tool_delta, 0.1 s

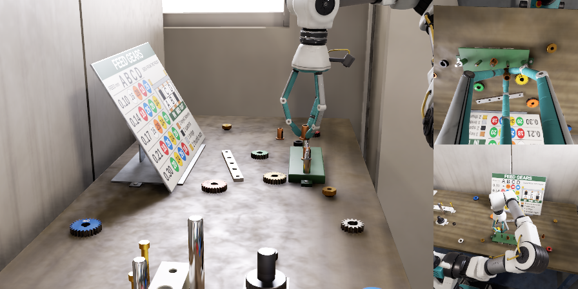R 201 331 1230, -5 100 3, -60 -1 -80, 11, tips 0 -10 199, 12 7 199, -11 7 199. Base. Camera 1324, 0 28 96, 100 1 0

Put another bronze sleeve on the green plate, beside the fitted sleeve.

R508501514501506503489t500509497i486493494m515493494 B500500500
